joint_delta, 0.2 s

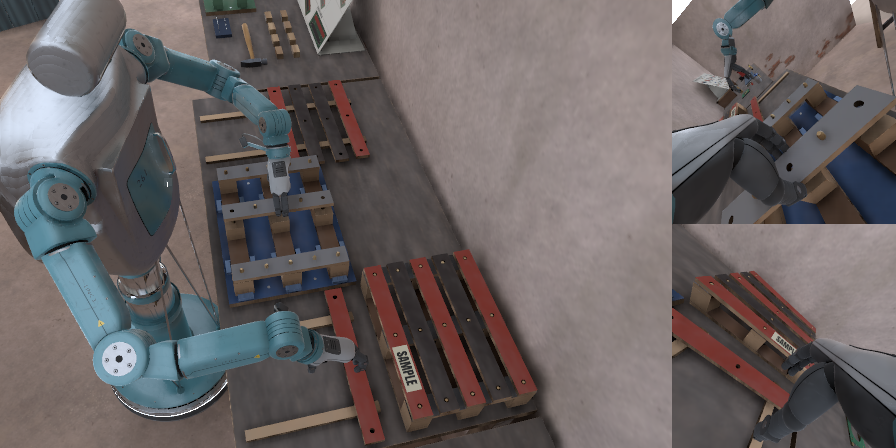R joints 48 48 -40 79 56 -59 6, 580 -360 147, 0 0 -100, 98 20 0, 82, tips 15 -2 125, 21 95 126, 4 95 126. L joints 40 39 -51 111 66 -66 -21, 402 102 125, 0 0 -100, -29 96 0, 45, tips 15 -15 124, 21 -74 125, 4 -75 125. Torso joints 418. Base. Camera 557 -851 1245, 0 63 -78, 100 6 5

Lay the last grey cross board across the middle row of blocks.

R500500500500500500500501t500500500i500500500m500500500 L500500500499501500499485t501481497i500512498m500508498 B500500500
